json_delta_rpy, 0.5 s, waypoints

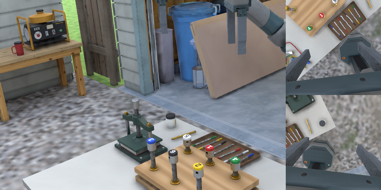R 682 -169 1223, 0 0 -100, 0 -100 0, 128. L 474 294 1239, 0 0 -100, 0 -100 0, 128. Camera 771 1541 1580, 2 -93 -36, -100 2 -10

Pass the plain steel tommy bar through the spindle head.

{"right": {"position": {"x": 0.1, "y": 0.3, "z": 53.1}, "rotation": {"roll": 0.0, "pitch": -0.1, "yaw": 0.0}}, "left": {"position": {"x": -0.1, "y": 0.2, "z": -0.3}, "rotation": {"roll": -0.1, "pitch": 0.0, "yaw": 0.0}}}
